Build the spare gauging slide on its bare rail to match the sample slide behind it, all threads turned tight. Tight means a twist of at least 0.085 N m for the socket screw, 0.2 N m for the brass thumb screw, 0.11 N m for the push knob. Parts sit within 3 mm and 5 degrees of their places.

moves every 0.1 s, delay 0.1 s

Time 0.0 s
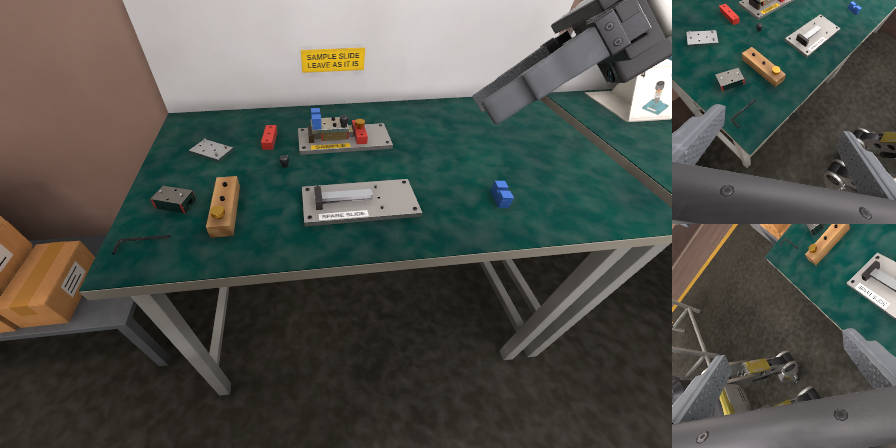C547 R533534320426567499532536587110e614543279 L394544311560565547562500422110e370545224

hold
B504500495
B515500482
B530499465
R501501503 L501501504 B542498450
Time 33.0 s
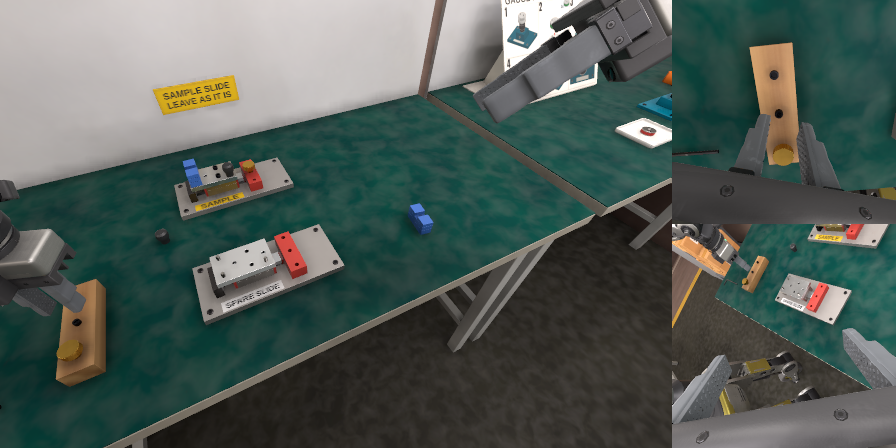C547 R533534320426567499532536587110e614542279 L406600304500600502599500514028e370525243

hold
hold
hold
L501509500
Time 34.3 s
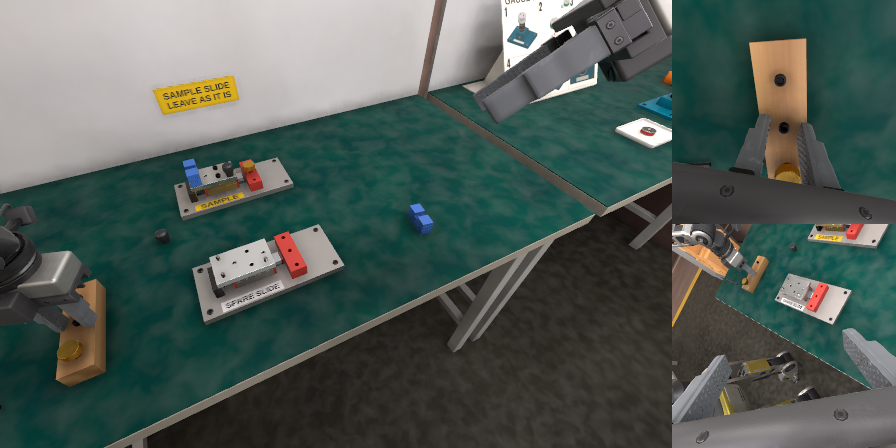C547 R533534320426567499532536587110e614542279 L406608303500600500599500515008e371527246

hold
hold
hold
L500487501
L501473501
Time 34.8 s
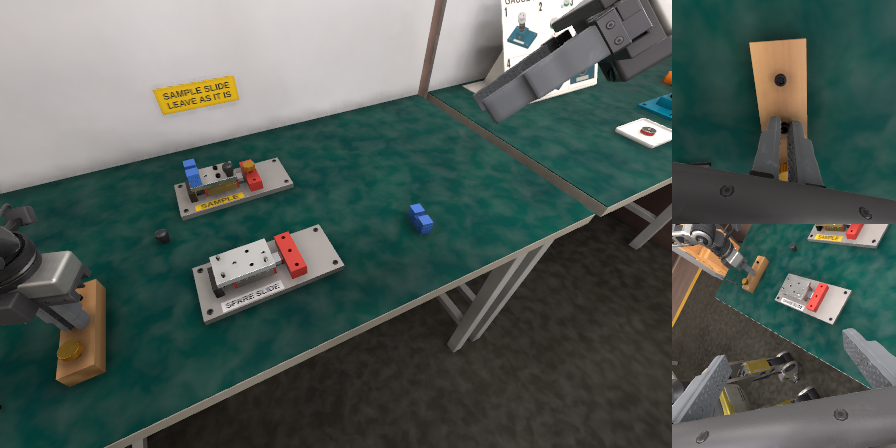C547 R533534320426567499532536587110e614542279 L406606304500600500599500515009e371526245

L503461501500498500500
L508453504500493500500
L519454510499484500500
L531461516499476500500
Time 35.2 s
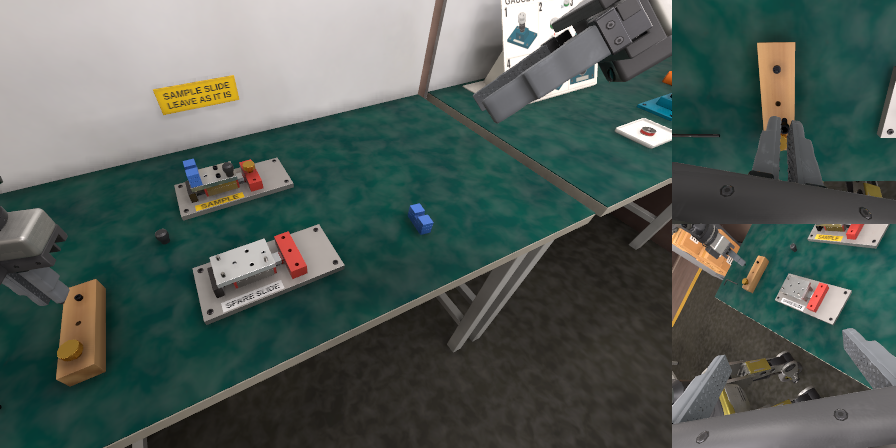C547 R533534320426567499532536587110e614542279 L409589305500600501597500524008e370524244

L542475521500468500500
L548487524500463499500e521480545
L550496525500461499500e527481547
L550499526500460500500
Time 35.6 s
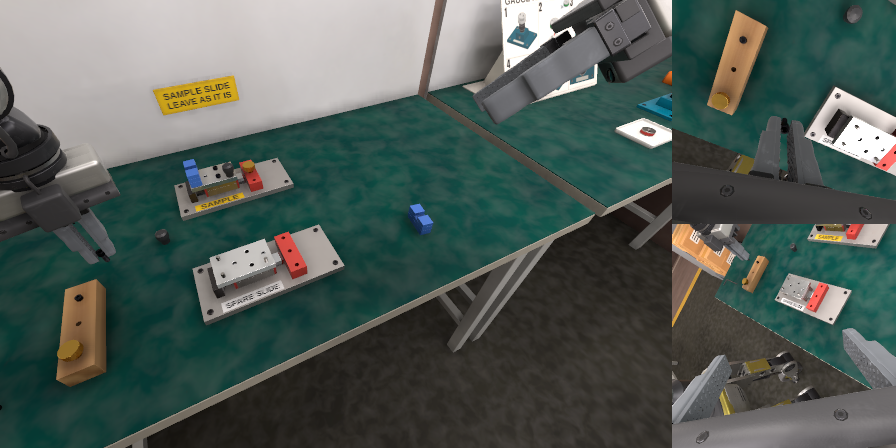C547 R533535320426567499532536587110e614543279 L431579316500600500568500573008e381514265

L551500525500459500500
L550501525501459499500
L548508524501462499500
L543517522501466500500
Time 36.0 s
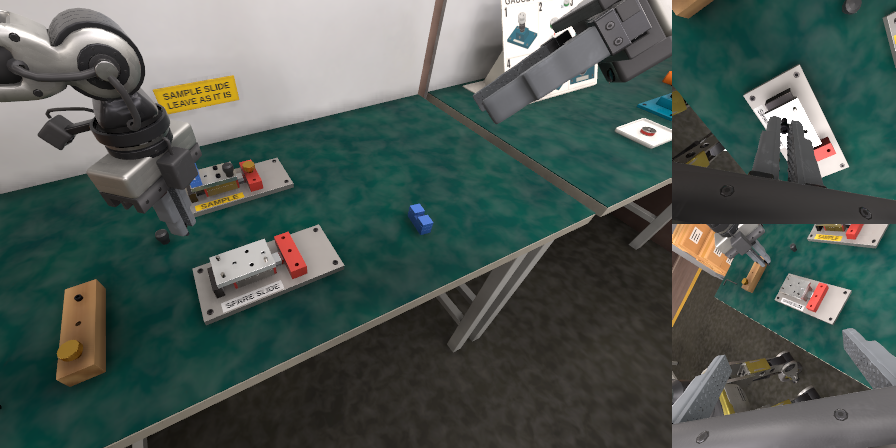C547 R533534320426567500532536587110e614543279 L453581327500600500514500599008e397511283

L531525516501475500500
L518531510501484499500
L508529505500492499500
L503522502500497500500
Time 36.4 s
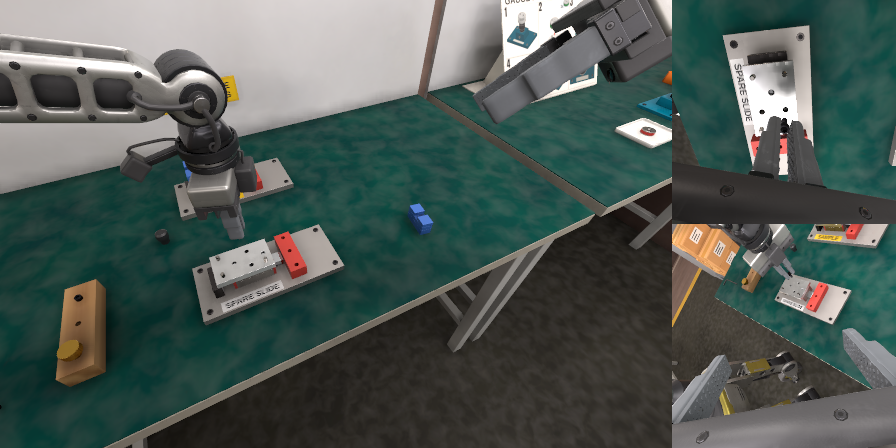C547 R533534320426567500532536587110e614542279 L463593331500600500487500599008e407517291

L500511501
L499503499
hold
L500500500
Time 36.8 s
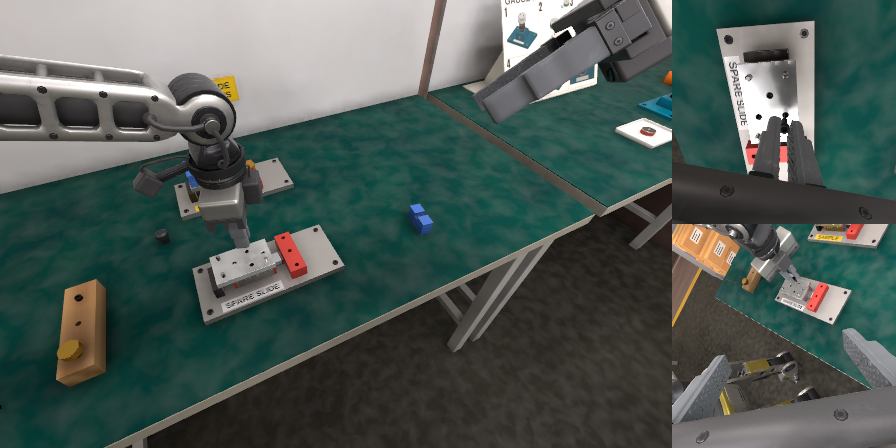C547 R533534320426567499532536587110e614543279 L463596331500600500486500599008e407518292

L500501501
L500505501
L500508500
L500509500
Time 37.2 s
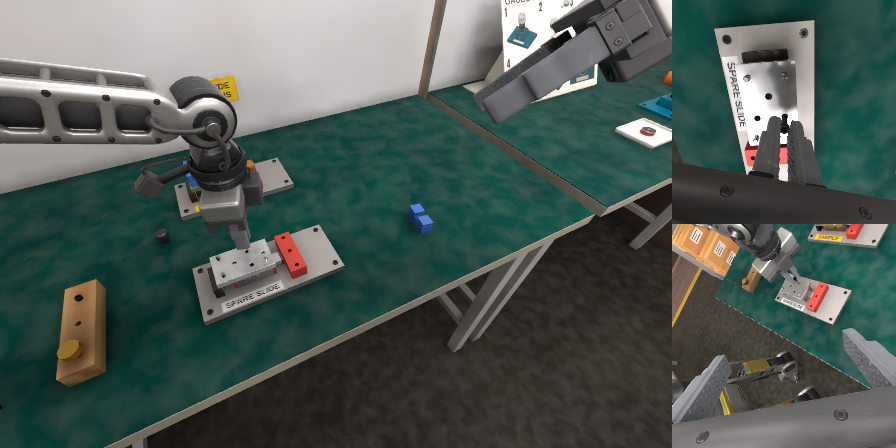C547 R533534320426567499532536587110e614543279 L463598332500600500486500599008e408519292

L500508501e502500501
L500508500
L500509500
hold
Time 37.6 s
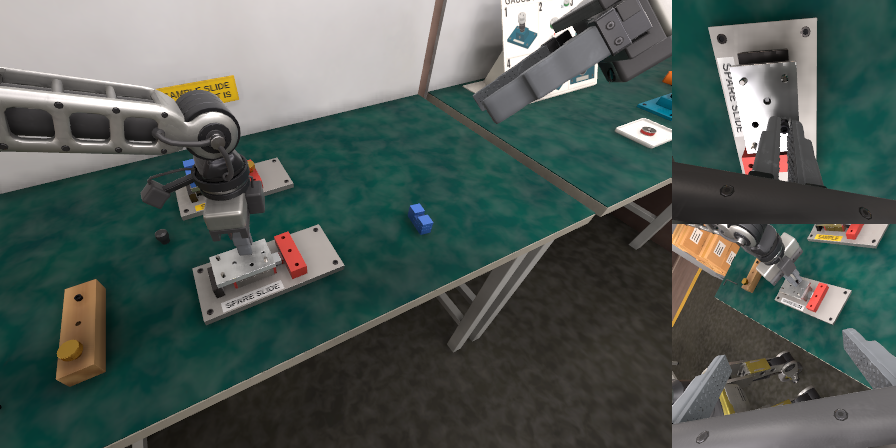C547 R533534320426567499532536587110e614543279 L463601332500600500486500599008e408520292

L500502500
hold
hold
L500502500500524500500
L500502500500548500500
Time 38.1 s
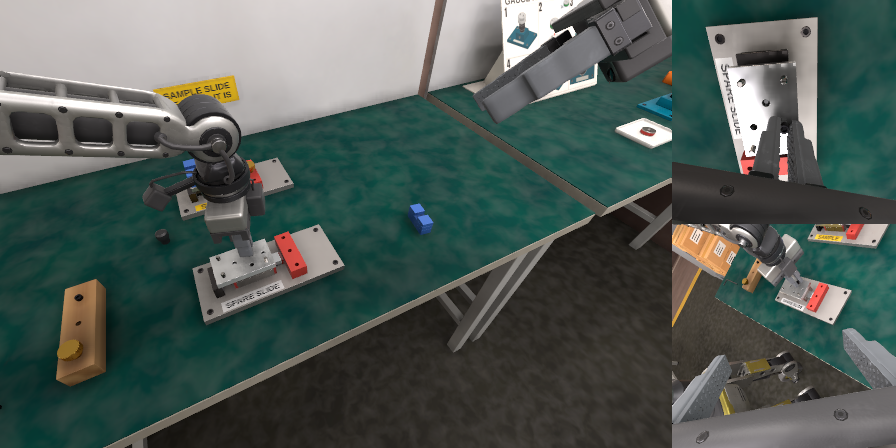C547 R533534320426567500532536587110e614543279 L463602332500600500491500600008e408521293

L499502500500556500500
L499502500500557500500
L499502500500557500500
L499502500500557500500e498501499
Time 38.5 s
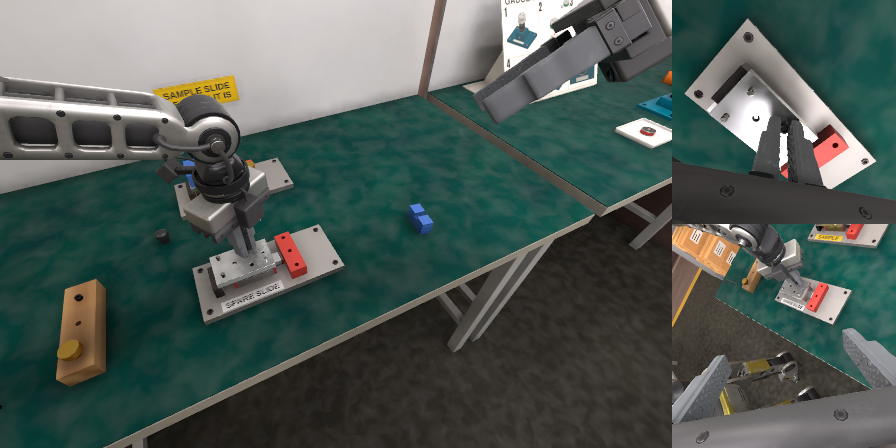C547 R533534320426567499532536587110e614543279 L463602332500600500569500572008e407523292

L499502500500557500500
L499502500500556500500
L499502500500556500500
L499502500500557500500
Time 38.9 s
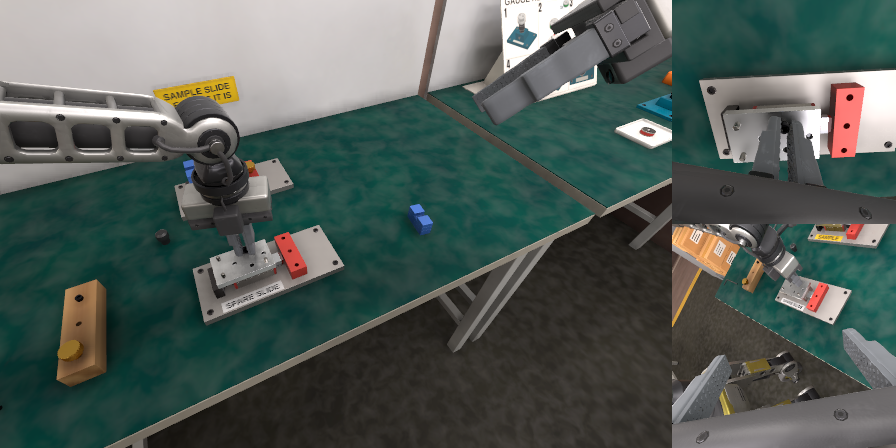C547 R533535320426567499532536587110e614543279 L463602332500600500600500506008e407523292

L499502501500557500500e500501500
L499502501500557500500
L499502501501557500500
L499501501500557500500
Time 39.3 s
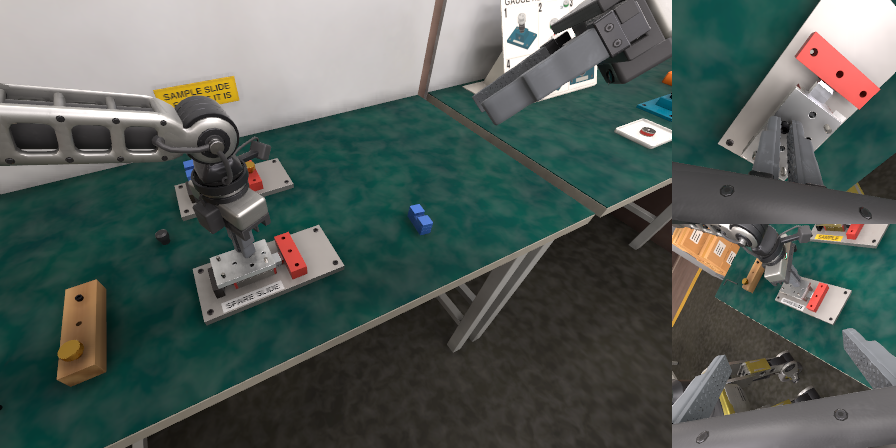C547 R533535320426567500532536587110e614543279 L463602332500600500569500428008e407524292

L500501501500557500500
L500501501500557500500
L500501501500557500500e500501500
L500501501500556500500
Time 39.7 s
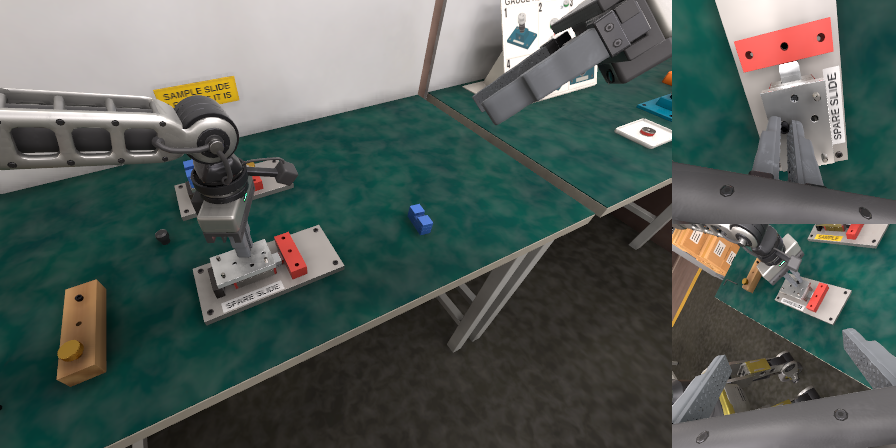C547 R533535320426567500532536587110e614543279 L463602332500600500489500401008e406526292

L500501501500556500500
L500501501500557500500
L500501500500557500500e500500500
L500501500500556500500
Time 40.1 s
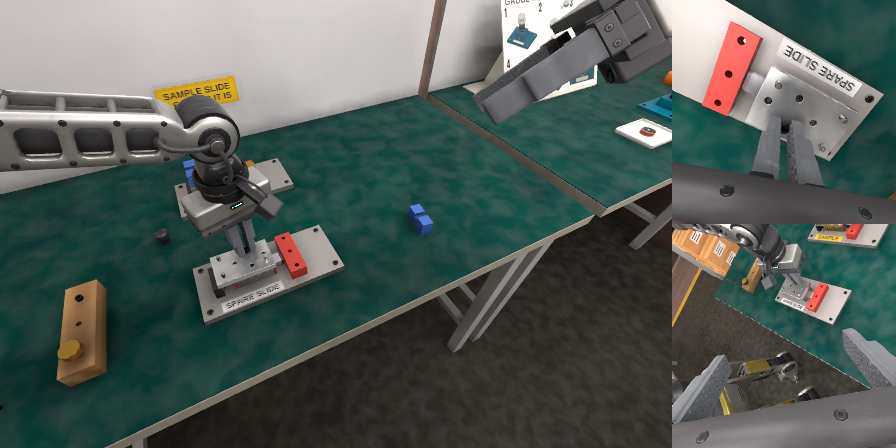C547 R533535320426567500532536587110e614543279 L463602332500600500417500444008e406527292

L500501500500556500500
L500501500500557500500
L500501500500557500500
L500501500500552500500e502499501
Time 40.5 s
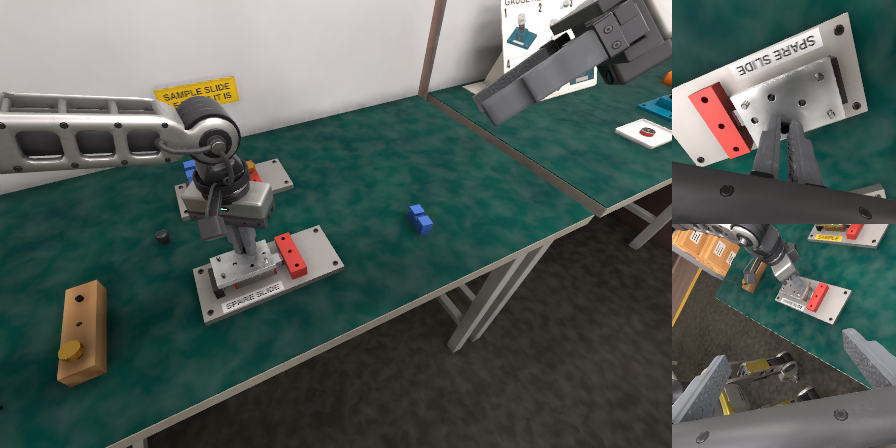C547 R533535320426567499532536587110e614543279 L463602332500600500404500527008e406527292

L500501500500532500500
hold
hold
hold
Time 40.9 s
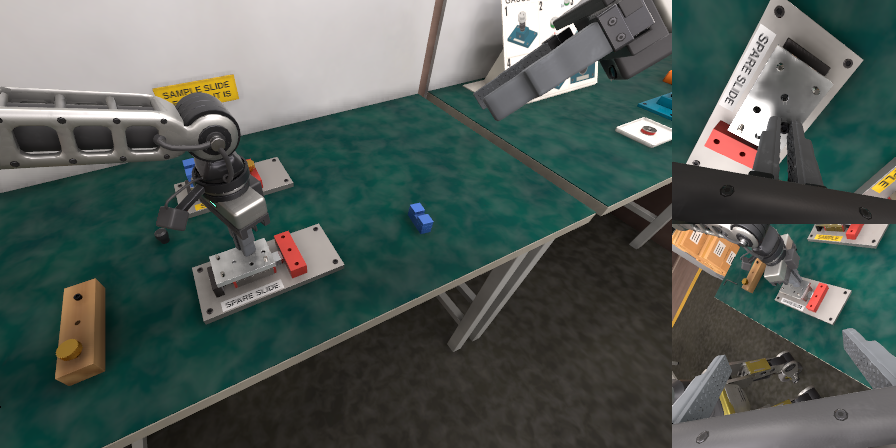C547 R533534320426567500532536587110e613542279 L463601332500600500429500570008e406526292

L500501500500500500510
L500501500500500500506
hold
hold
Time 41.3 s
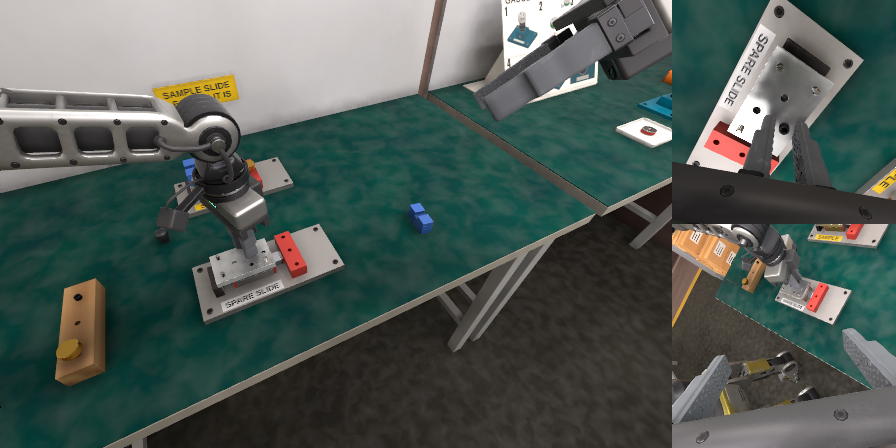C547 R533534320426567499532536587110e613542279 L463602332500600500429500570014e406526292

L500500500500488500500
L500500500500466500500
L499500500500451500500
L499500500500447500500
